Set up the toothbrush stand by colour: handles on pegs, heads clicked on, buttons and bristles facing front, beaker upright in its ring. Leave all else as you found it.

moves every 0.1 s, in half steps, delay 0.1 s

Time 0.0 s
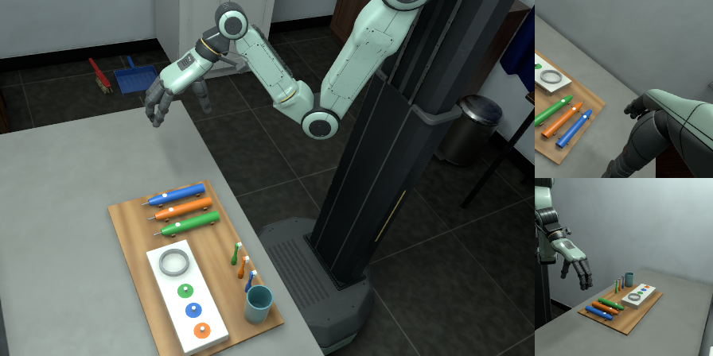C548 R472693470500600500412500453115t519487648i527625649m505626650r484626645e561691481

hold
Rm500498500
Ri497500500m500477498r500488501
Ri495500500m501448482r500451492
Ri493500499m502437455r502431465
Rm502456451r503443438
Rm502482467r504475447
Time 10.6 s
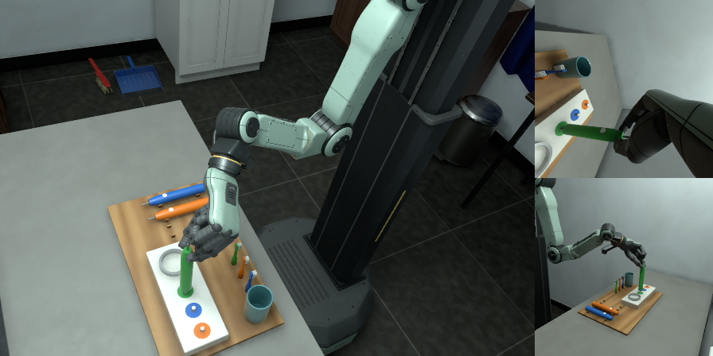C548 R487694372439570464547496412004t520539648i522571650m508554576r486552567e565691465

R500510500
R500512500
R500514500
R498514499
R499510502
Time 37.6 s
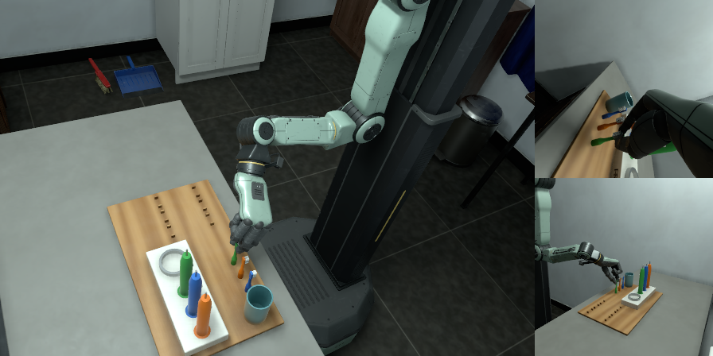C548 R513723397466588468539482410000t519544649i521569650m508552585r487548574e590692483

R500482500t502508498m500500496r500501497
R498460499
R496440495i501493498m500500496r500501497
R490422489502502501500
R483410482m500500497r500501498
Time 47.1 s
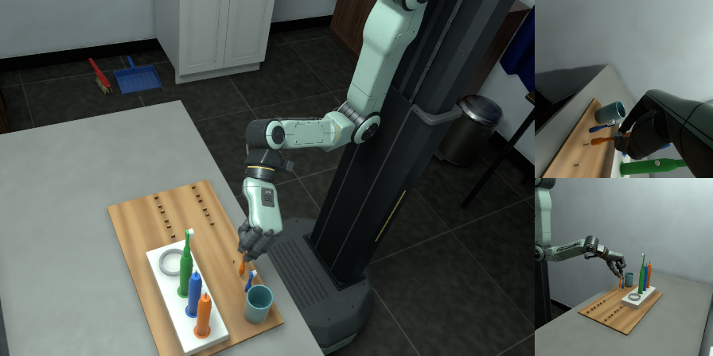C548 R517714388466588468539482410000t519543649i522568651m508553580r487549571e586693482

R483404459502502501500m500501497r500501498
R478408448502502501500
R475412439r500502499
R472416432500502500500
R468424428
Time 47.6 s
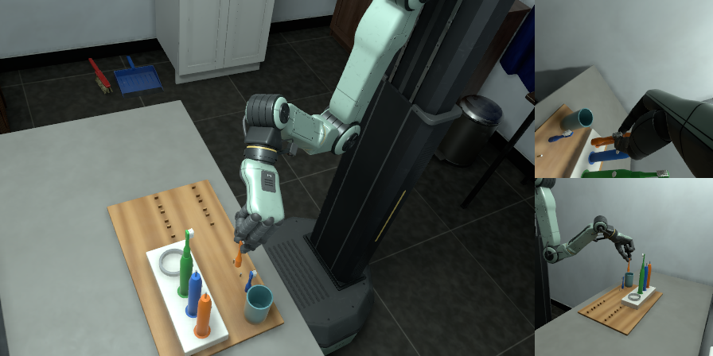C548 R512689376464588470537484409000t520543649i522568651m508554576r487551568e569691467

R464430425499502502500
R462444426501502503500
R461458431
R466476445500502500500
R471492463
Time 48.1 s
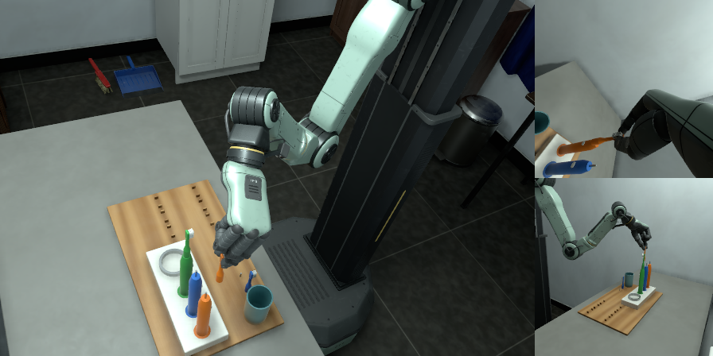C548 R503673358463588471535485408000t520543649i522568651m508554576r487552568e551682445

R481502481
R492502495
R498502499499500502500
hold
R500502500499500502500
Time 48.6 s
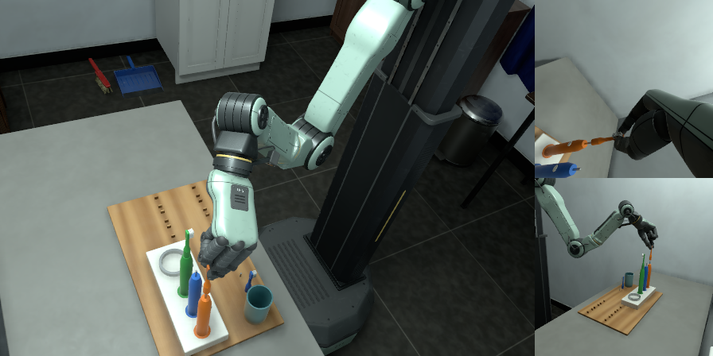C548 R498671350462588472535485407000t520543649i522568651m508554576r487552568e548680441

hold
hold
hold
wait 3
R502504501
R502506501
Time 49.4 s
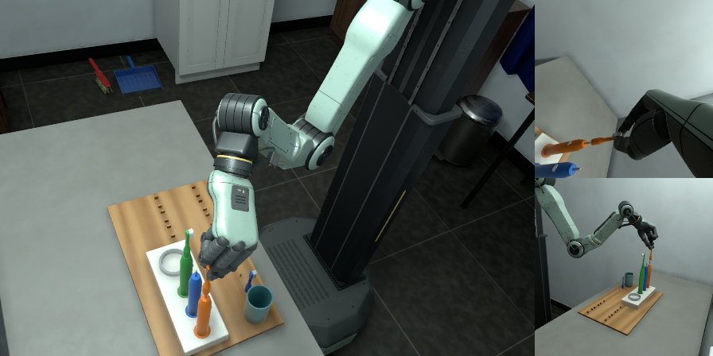C548 R498671350462588471535485407000t520543649i522568651m508554576r487552568e548680442

R500506500
R500510500
R500512500
hold
hold
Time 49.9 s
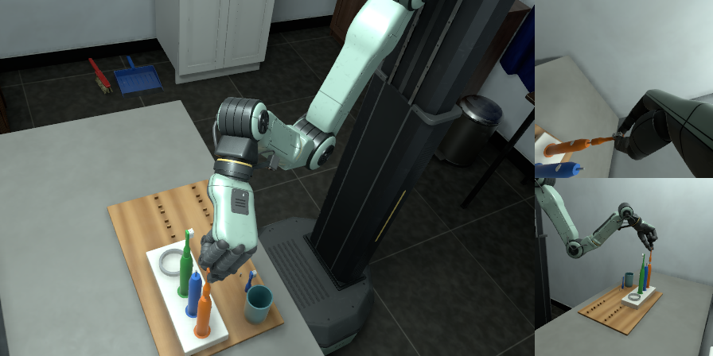C548 R498674350462588471535485407000t520543649i522568651m508554576r487552568e549681443

hold
R500506500t502515495i503485494m500500501r500499501
R501512498t503524491i505476490
R501518498t503528489i505472488
R500522500i505473488m500500499r500501499
R499524502t505527489
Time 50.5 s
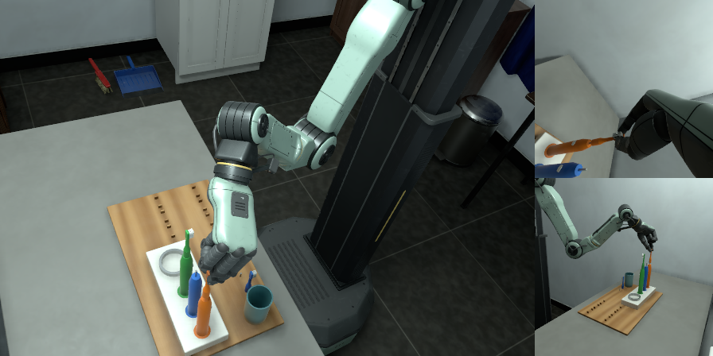C548 R498676350462588471535485407000t518544648i522567650m508554577r487551569e550681444

R499522502
R500522500
R498520499
hold
R498516499
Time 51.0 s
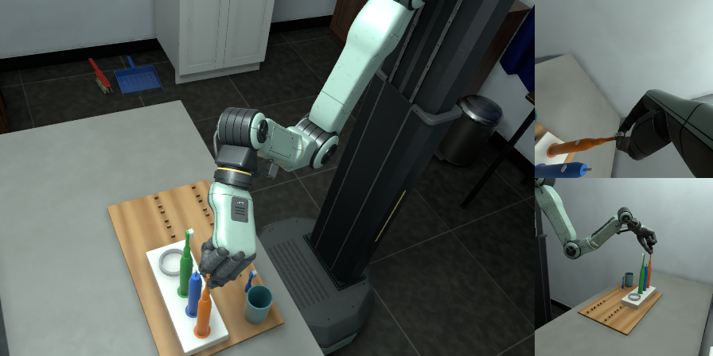C548 R498679350461587470535484408000t517545648i522568651m508554576r487552568e551682445

hold
Rt508525490i505472487
hold
R498512499t505514495i503484494
R498506499t500501500i499498500
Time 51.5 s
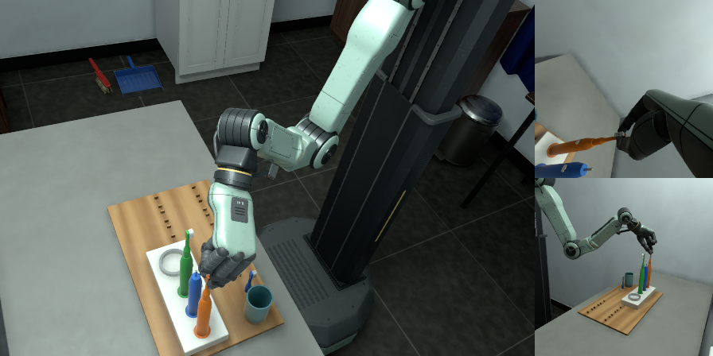C548 R498679350461587470535484408000t517545648i523568651m508554576r487552568e551683445

R498500499t500499500i499500500
R498494499t500499500i499500499
R500492500i499500499
Rt501500500i499501500
Rt500496500i499504500
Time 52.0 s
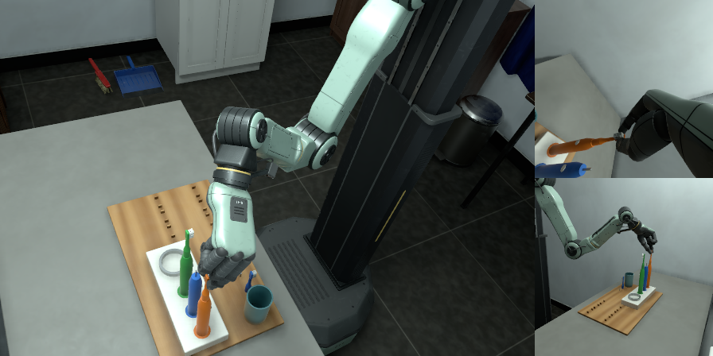C548 R498678350462588471535485407000t516542648i521570651m508554576r487552568e551682444

Rt502492500i499508499m500499506r500498505
Ri499506499m500499505r500499506
Rt502499501i500501500m500499509r500499506
R506500506t501501500i500499500r500499506
R518500513t501501500m500500506r500498505
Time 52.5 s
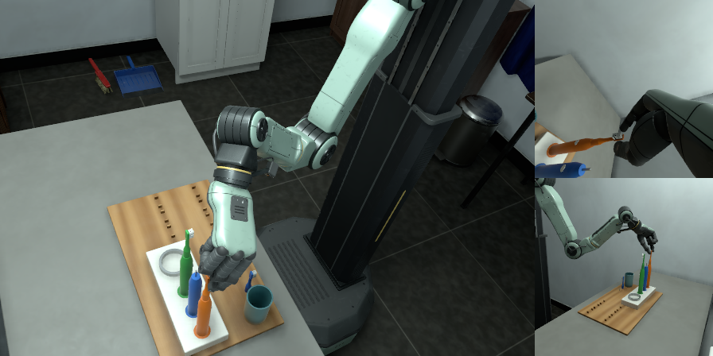C548 R498678350462588471535485407010t518535648i521577650m508553581r487550573e551682444

R536508530r500499504
R551520546499500502500m500500503
R556540557496498502500r500500501
R555558563
R549572564497498501500
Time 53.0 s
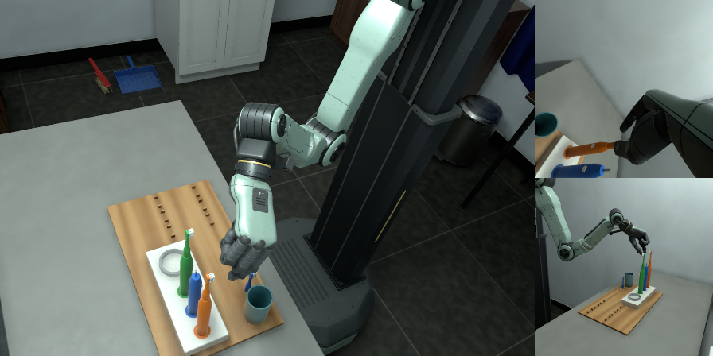C548 R508682360461587470535484408008t519537648i521576650m508552589r487549579e560688455

R544580561497496501500
R539586555
R535588550499498502500
R527580543498498503500
R521568534
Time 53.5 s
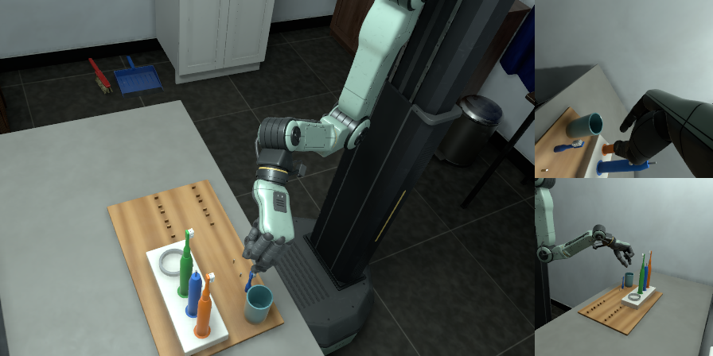C548 R520704375461586467538482409008t519537648i521576650m508552590r487549579e581693478

R513550520497498501500
R506530509
R501514503
hold
hold
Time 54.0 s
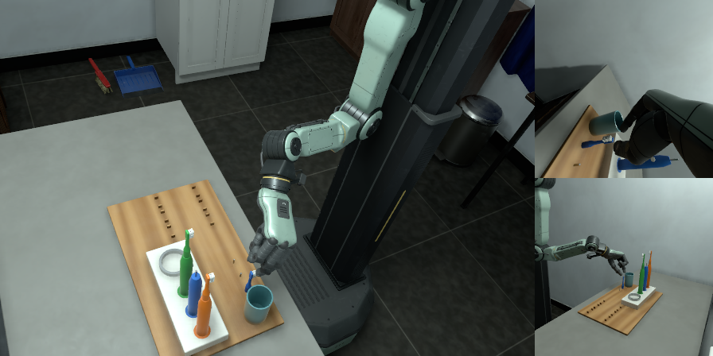C548 R524716381460585464539481410008t519537648i521576650m508552590r487549579e589692486

hold
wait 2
R495514497
R492530495
R495532497
R498524499502502501500i500499500
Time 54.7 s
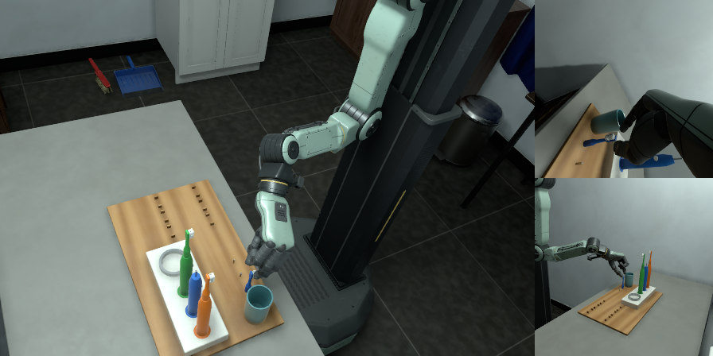C548 R522719380460585465539481410008t519537648i521576650m508552590r487549579e588692485

R500514500t501504500i501496500
R500506500500500500500
Ri500496500
R500502500t500503500i500496500
R500502500i500496500
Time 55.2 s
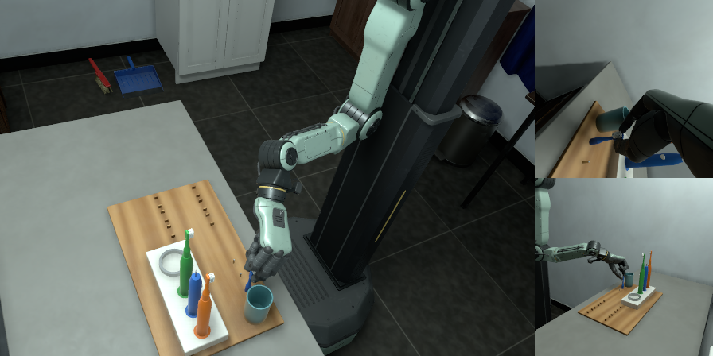C548 R522723380460585465539481410003t520540648i522572650m508552590r487549579e589692486

Rt500503500i501495500
Rt500501500i500498499
Rt501505499i501495498m500500497r500500498
Rt501507498i501494498m500499496r500500496
R500492500t501508498i501493498m500500496
